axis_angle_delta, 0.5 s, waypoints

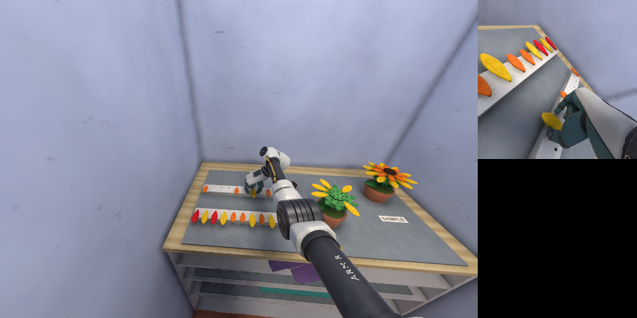R 663 -191 46, 13 -2 -99, 17 99 0, 19, tips 15 23 125, 15 70 125, 6 44 75, -10 40 66, -21 39 60. Base. Head -10 31. Camera 101 -19 626, 82 -15 -55, -17 -99 0

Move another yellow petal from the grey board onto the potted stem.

position: 0.0 0.0 -0.1; rotation: 0.95 -0.17 0.28 0.1; gripper: 0.0; thumb: 0.0 0.9 0.0; index: 0.0 -0.8 0.0; ring: 0.0 0.0 0.0; little: 0.0 0.0 0.0
base: 0.0 0.0 0.0
head: 0.1 0.0
